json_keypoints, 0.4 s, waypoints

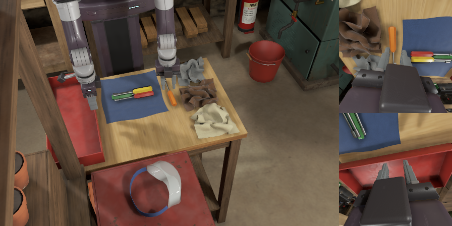R 480 -168 911, -1 0 -100, 100 1 -1, 43. L 429 145 875, 1 0 -100, -18 -98 0, 32. Base. Camera 1479 -89 1874, -66 15 -74, 25 97 -3
{"right": {"points": [480.6, -168.3, 1031.1, 448.2, -168.4, 911.4, 510.8, -168.0, 910.8]}, "left": {"points": [427.1, 144.6, 994.5, 424.1, 118.8, 874.5, 433.5, 170.4, 874.6]}, "base": [0.0, 0.0, 0.000]}

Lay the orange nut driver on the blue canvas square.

{"right": {"points": [480.5, -168.5, 1031.0, 448.3, -168.6, 911.2, 510.9, -168.1, 910.7]}, "left": {"points": [436.1, 154.1, 988.2, 436.8, 127.5, 868.3, 436.1, 180.0, 868.2]}, "base": [0.1, 0.0, 0.000]}
